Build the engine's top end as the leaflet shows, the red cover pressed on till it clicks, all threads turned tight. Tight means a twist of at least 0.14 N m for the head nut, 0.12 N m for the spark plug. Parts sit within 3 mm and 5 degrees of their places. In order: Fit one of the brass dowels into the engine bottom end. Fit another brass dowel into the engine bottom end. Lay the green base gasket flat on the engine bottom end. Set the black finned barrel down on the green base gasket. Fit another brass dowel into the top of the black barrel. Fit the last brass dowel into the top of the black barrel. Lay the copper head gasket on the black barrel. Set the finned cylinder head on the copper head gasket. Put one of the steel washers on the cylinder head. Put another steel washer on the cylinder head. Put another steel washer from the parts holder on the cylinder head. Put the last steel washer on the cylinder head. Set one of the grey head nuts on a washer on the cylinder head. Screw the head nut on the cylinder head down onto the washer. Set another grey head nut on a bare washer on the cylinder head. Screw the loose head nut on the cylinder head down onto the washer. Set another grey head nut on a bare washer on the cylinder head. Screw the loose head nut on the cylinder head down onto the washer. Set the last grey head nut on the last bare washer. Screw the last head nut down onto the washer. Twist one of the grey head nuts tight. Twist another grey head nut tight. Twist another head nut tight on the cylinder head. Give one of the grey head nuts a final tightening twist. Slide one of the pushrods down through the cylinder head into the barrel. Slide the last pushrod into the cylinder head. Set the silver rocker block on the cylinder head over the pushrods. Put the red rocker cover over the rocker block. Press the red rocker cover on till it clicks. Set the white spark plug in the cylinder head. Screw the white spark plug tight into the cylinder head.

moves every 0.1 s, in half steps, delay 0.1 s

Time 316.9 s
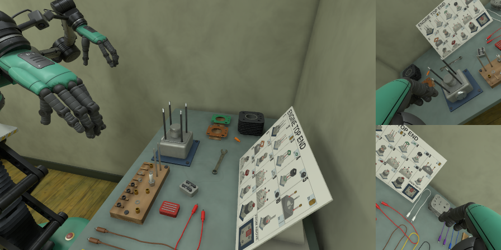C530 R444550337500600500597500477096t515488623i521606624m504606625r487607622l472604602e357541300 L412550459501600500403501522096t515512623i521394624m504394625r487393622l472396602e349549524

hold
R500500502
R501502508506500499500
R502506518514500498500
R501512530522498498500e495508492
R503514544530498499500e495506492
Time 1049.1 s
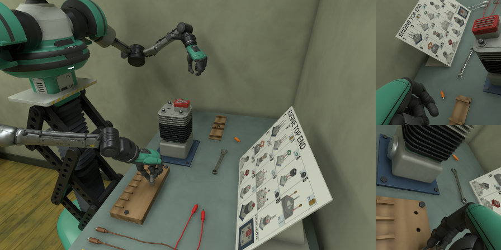C530 R464630387501600501578498563003t515538624i524556625m506557626r490540565l479539558e373551345 L506577505500600502443498582010t518471606i518436608m507456574r490460566l479461559e426564556

Ri499495499r500500497l501501497
hold
R500496500t500509497r500500497l500500498
R500474500l500500498
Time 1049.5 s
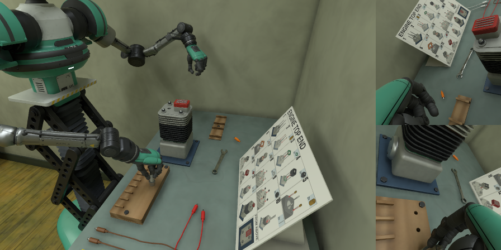C530 R464630387502600501578498563003t515538625i524555625m506557626r490540561l479540555e373551345 L506577505500600502443498582010t518471606i517436608m507456574r490460566l479461559e426564556

R500446502500496500500r500501497l500500498
R501418510500486500500
R502404518500474500500t500510496m500493497l500501498
R505404528500464500500t500511496i499495498r499501498
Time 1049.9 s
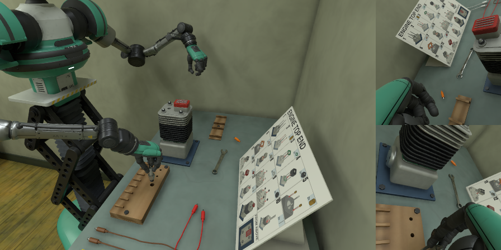C530 R465617389502600501574498567003t515538625i524555626m506557626r490541558l479540553e373546343 L506577505500600502443498582010t518471606i517436608m507456574r490460566l479461559e426564556

R506412536500462502500t500512496m500492497
R507420542500460502500r500501499l500501499
R509424543500460500500r500502499e544484511
R513426545500460500500
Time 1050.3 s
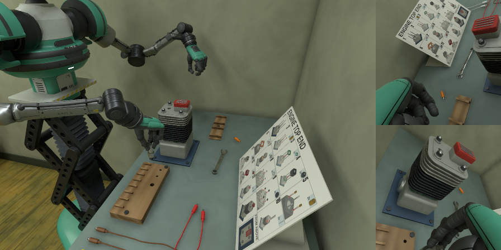C530 R466601395501600502556498583002t515538625i524555625m507557626r490542556l478541551e377544344 L506577505500600502443498582010t518471606i517436608m507456574r490460566l479461559e426564556

R518422550500462502500
R522420556500462502500
R529418559500462500500
R530430567500460500500
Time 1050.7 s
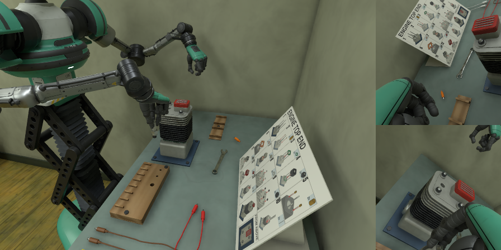C530 R469585405500600502530498595002t515538625i524555625m507557626r490543556l478542551e389541348 L506577505500600502443498582010t518471606i517436608m507456574r490460566l479461559e426564556

R527446578500460502500
R522466586500462502500e575486564
R516484591500462500500e568486567
R509500596500462500500
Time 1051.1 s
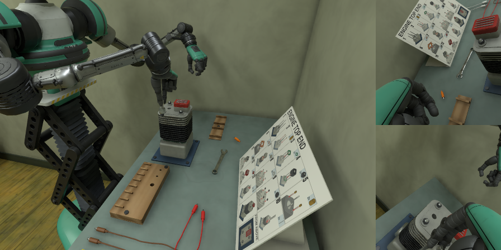C530 R475574421499600502502498600002t515538625i524555625m507557626r490543556l478542551e406538360 L506577505500600502443498582010t518471606i517436608m507456574r490460566l479461559e426564556

R507508598500462498500
R504512590500466498500
R502512576500472500500
R502516550500482500500
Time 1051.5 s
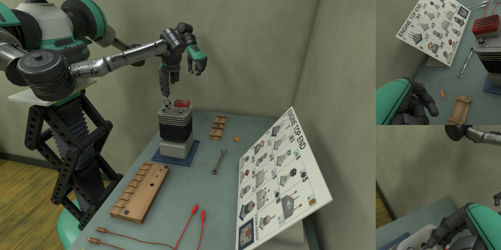C530 R478575440499600502475498597002t515538625i524555625m507557626r490543556l478542551e418537375 L506577505500600502443498582010t518471606i517436608m507456574r490460566l479461559e426564556

R501520526500490500500
R499514506
R500506500t499512496
hold
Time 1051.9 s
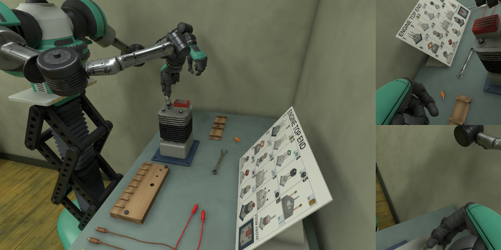C530 R478579447498600501466498594002t515538625i524555625m507557626r490543556l478542551e421538383 L506577505500600502443498582010t518471606i518436608m507456574r490460566l479461559e426564556

hold
R498498500500500498500
R498500500500500496500
R500504498500500496500
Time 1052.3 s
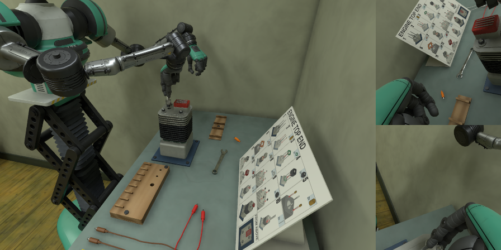C530 R478579447498600501466498594002t515538625i524555625m507557626r490543556l478542551e421538383 L506577505500600502443498582010t518471606i518436608m507456574r490460566l479461559e426564556

R500506498499500494500
R500506498501500494500
R500508498
R500510500
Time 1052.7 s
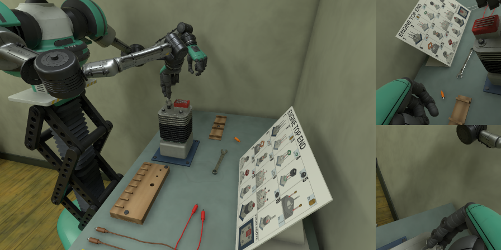C530 R478580447502600501466500594002t515538625i524555625m507557626r490543556l478542551e420539381 L506577505500600502443498582010t518471606i517436608m507456574r490460566l479461559e426564556

R498510500
R498510500
R500510500t502512496
R500510500
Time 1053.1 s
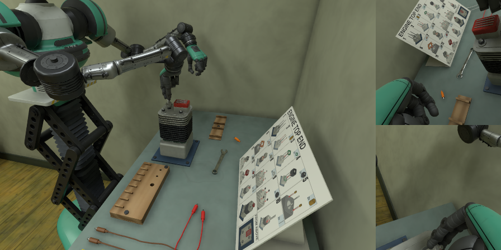C530 R478582447503600502466499594001t514539624i523553625m507556626r490543556l478542551e419540381 L506577505500600502443498582010t518471606i518436608m507456574r490460566l479461559e426564556

R500498500
hold
hold
hold
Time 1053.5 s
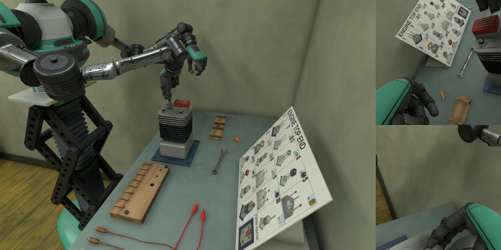C530 R478582447503600502466499594002t515538625i524554625m507557626r490543556l478542551e419540381 L506577505500600502443498582010t518471606i518436608m507456574r490460566l479461559e426564556

hold
hold
R498500502
hold
R498502504
R498504504
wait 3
R498502502t502519493i499495498m499491496
R498502502500508500500t502520492m499491495
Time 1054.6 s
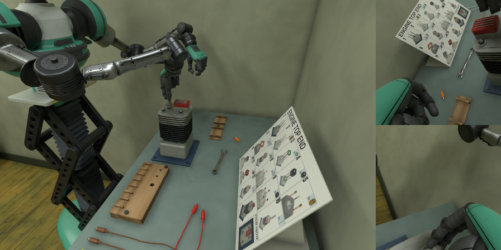C530 R478582447503600502466499594002t515538625i524553625m507556626r490543556l478542551e419540381 L506577504500600502443498582010t518471606i518436608m507456574r490460566l479461559e426564556

R498502502500546500500m499490495
R498502502502588502500i498495498
R498500502504608502500
R498500502504610502500
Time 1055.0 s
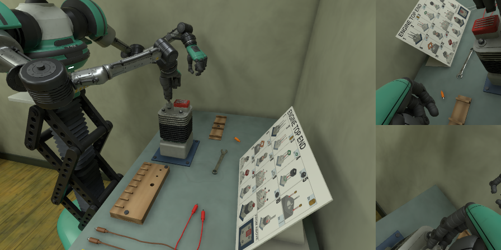C530 R478582447503600500516499599001t515539624i524554625m506556626r490543556l478542551e412543370 L506577505500600502443499582010t518471606i518436608m507456574r490460566l479461559e426564556

R498500504504608502500e462524462
R500500502506608501500e469546491
R500500502506612501500
R502500502504616502500
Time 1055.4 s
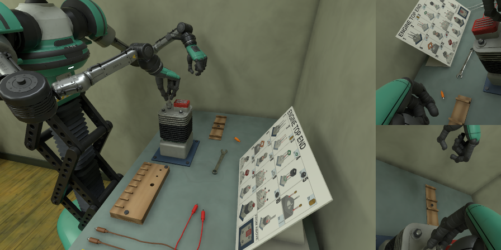C530 R477583447502600501575497567001t514539624i523554625m506557626r490543556l478542551e407548366 L506577505500600502443499582010t518471606i518436608m507456574r490460566l479461559e426564556

R502500502504618502500
R502500502502618502500e534520567
R502500500502586502500e532504555
R502500500500540502500
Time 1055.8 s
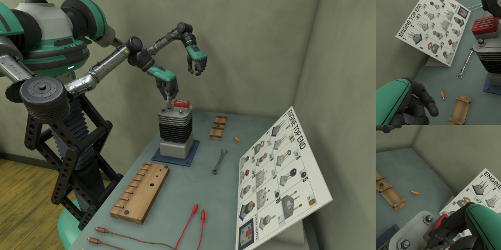C530 R477583448503600502600497491001t514539624i523554625m506557626r490543556l478542551e410554375 L506577505500600502443498582010t518471606i518436608m507456574r490460566l479461559e426564556

hold
hold
R502500498t503517494m500491496
Rt501508498i499497499m500496498
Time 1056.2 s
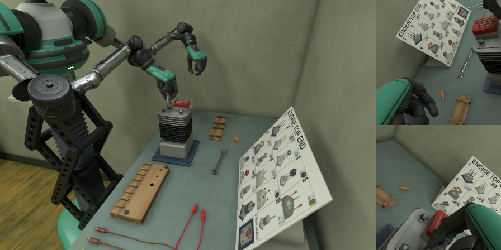C530 R478583448503600502598497483001t514539624i523554625m506557626r490543556l478542551e412553378 L506577505500600502443499582010t518471606i518436608m507456574r490460566l479461559e426564556

Rt500499500i500501500m500501500
hold
Rt500499500i500502500m500502500
Rt500499500i500503500m500502500
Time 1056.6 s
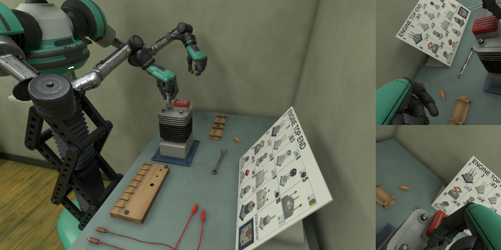C530 R478583448503600501598498483005t514537625i524555625m506558626r490543556l478542551e412553378 L506577505500600502443499582010t518471606i518436608m507456574r490460566l479461559e426564556

Rt500497500i500504500m500504500
Rt500494499i500507500m500505500r500498504l500498504
Rt501494499i500505500m500503499r500499503l500499503
Rt501497499r500498507l500498506
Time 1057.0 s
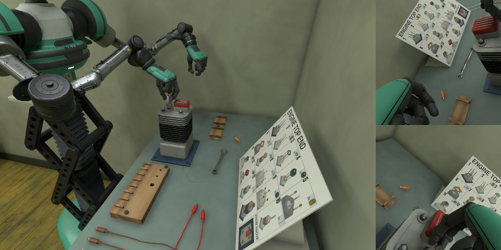C530 R478583448503600501598498483014t514533624i524561625m506563626r490542558l478541553e412553378 L506577505500600502443498582010t518471606i518436608m507456574r490460566l479461559e426564556

Rt501499500r500499504
R500500500498500502500r500500504l500500503
R500500500496498504500r500500502l501500502
R500498502496468504500r500500502
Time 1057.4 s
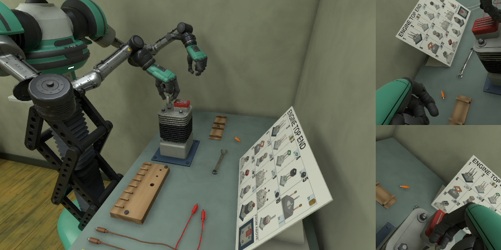C530 R478583447501600500598499483017t515530624i524563625m506563625r490541563l478540557e412553378 L506577505500600502443498582010t518471606i518436608m507456574r490460566l479461559e426564556

R500498500498426502500r500500502
R500500498498398500500r500500502l500500501
R500500496500390500500r500499501
R500498498502388500500r500499501
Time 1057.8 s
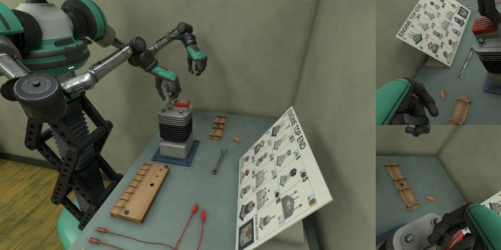C530 R478583448499600498593501536017t515530624i524563625m506563625r490541565l479539559e409551372 L506577505500600502443499582010t518471606i518436608m507456574r490460566l479461559e426564556

R502498498502388500500
R502498500502390500500
R502498500502390500500
R502498500502388500500
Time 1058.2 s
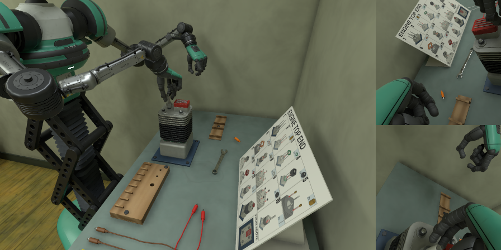C530 R478583447500600498540502591017t515530624i524563625m506563625r490540566l478539559e409547369 L506577505500600502443498582010t518471606i518436608m507456574r490460566l479461559e426564556

R500500502500388502500
R500500502500388500500
R500500502500390500500
R498500502500420500500
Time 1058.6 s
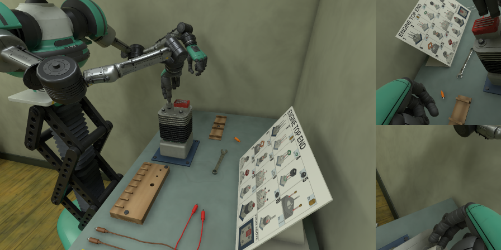C530 R478583447500600500462500593017t515530624i524563625m506563625r490540566l478539559e419543383 L506577505500600502443498582010t518471606i518436608m507456574r490460566l479461559e426564556

R498498500500462500500
hold
hold
R500500498
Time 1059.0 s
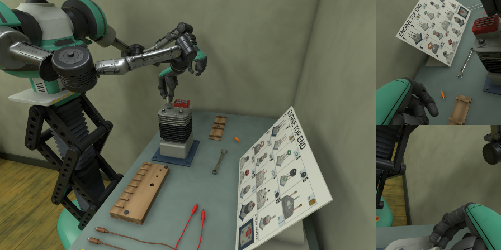C530 R478582447500600500439500580017t515530624i524563625m506563625r490540566l478539559e424539393 L506577505500600502443499582010t518471606i518436608m507456574r490460566l479461559e426564556

hold
hold
R500502502
R500502500
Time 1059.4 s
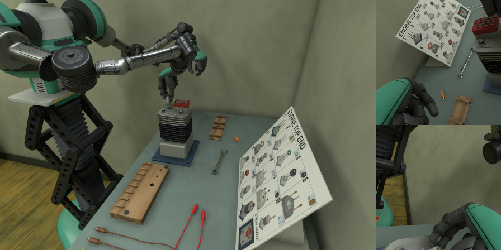C530 R478583447500600500440500580017t515530624i524563625m506563625r490540566l478539559e424539393 L506577505500600502443498582010t518471606i518436608m507456574r490460566l479461559e426564556

hold
hold
hold
Rt500503500i500497500m501497500
Rt500504500i500496500m501496500
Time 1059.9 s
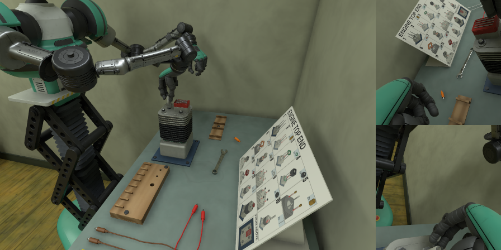C530 R478583447500600500440500580017t515530624i524563625m506563625r490540566l478539559e424539393 L506577505500600502443498582010t518471606i518436608m507456574r490460566l479461559e426564556

Rt500504500m500496500
Rt500504500i500496500m500495500
Rt500504500i500496500m500495500
Rt500499500i500496500m500495500
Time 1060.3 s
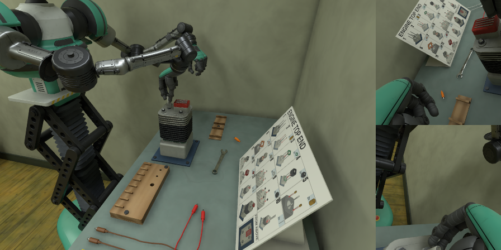C530 R478583447500600500440500580008t515535624i524558625m506557625r490540566l478539559e424539393 L506577505500600502443498582010t518471606i518436608m507456574r490460566l479461559e426564556

Ri500496500m499500500
Ri500496500m500501499
Ri500495500
Rt500506499i499499499m500496499
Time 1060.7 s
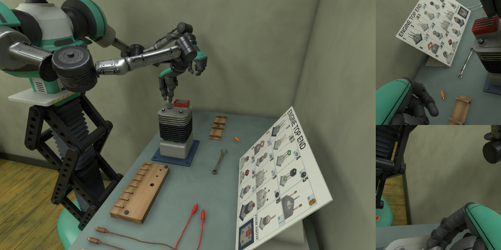C530 R478583448500600500440500580007t515533624i524554626m506557625r490540566l478539559e424539393 L506577505500600502443499582010t518471606i518436608m507456574r490460566l479461559e426564556

Rt501511497i499497498m500493498r500500497l500500498
Rt500509497i499498498m500494498l501500497
R500498500500512500500t501509497i499496498r500500497
R500498500500548500500t501510497m499494497r500500497l501501498e482514450
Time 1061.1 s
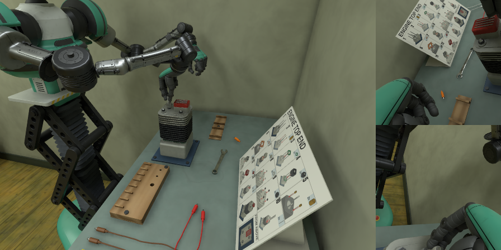C530 R478583447500600500440500580004t515536624i524553625m507555625r490540563l479539557e424539393 L506577505500600502443498582010t518471606i518436608m507456574r490460566l479461559e426564556

R500498500500582500500t501511497r500500497l501501498
R500498498500598500500l500500498
R500498498502600500500i499495498r500500497l500500498
R500498500502600500500m500492497l500500498
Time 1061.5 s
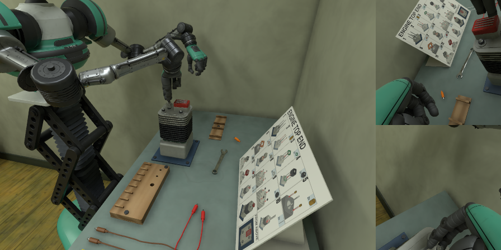C530 R478583447500600499493501600003t515537624i524554625m506556625r490540560l479540555e417544380 L506577505500600502443499582010t518471606i518436608m507456574r490460566l479461559e426564556

R500498500500600500500t501512496i498493498m500491496r500501497l500501498
R500498500500600500500t501514495i498493497m499490496l500501498
R498498500502600500500
R498498500502600500500t501515495i498492497m499489495r500501499l500501499
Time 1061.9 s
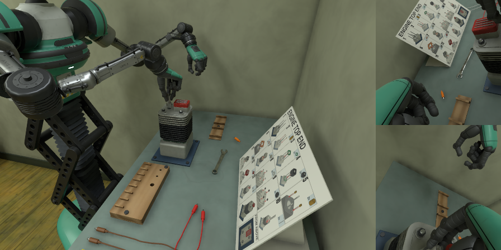C530 R478583447499600499560501580002t515537624i524553625m506555625r490541557l478541552e409547368 L506577505500600502443499582010t518471606i518436608m507456574r490460566l479461559e426564556

R500498500500600500500t502515495i498493498l500501499
R500498500500600500500
R500498502500602500500r499501499e527510547
R500498500500602500500
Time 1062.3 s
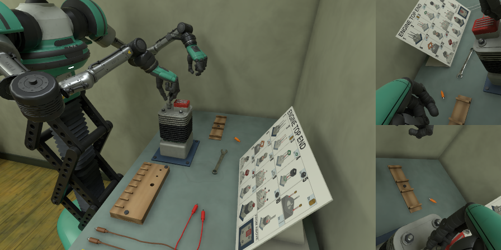C530 R478583448500600500598500521002t515537624i524552625m507556626r490542557l478542551e409549370 L506577505500600502443498582010t518471606i518436608m507456574r490460566l479461559e426564556

R500498500498590500500
R500498500498554500500
Rt502515495i498494498r500501500
Rt502513495i499496498m499490495
